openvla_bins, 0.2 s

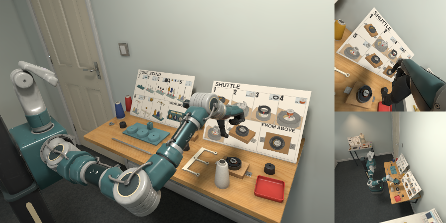R 245 66 838, 38 79 48, 64 -60 48, 39, tips 15 8 120, 16 81 114, 6 44 75, -10 40 66, -22 39 60. Base. Camera 664, -10 -88 -46

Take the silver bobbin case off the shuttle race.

134 142 134 129 123 134 69 129 133 123 128 123 129 128 128 128 128 128 128 128 128 128 128 128 128
